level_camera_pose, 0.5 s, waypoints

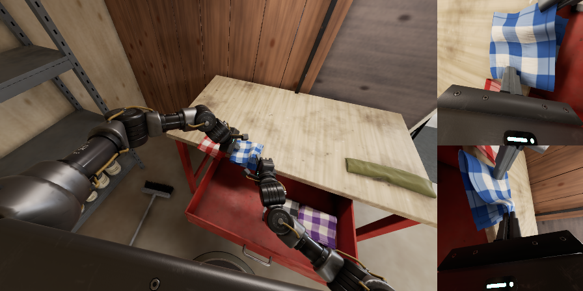R 174 597 424, -1 31 95, 13 -94 31, 2. L 90 618 500, 46 84 29, -34 47 -81, 0. Base. Camera 1458, 0 77 64, 100 0 0
R543649356499531595513406531002 L523655375546584529466547419000 B500500500

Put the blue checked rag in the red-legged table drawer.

R541647353499531595513406531002 L522655375546584529466547418000
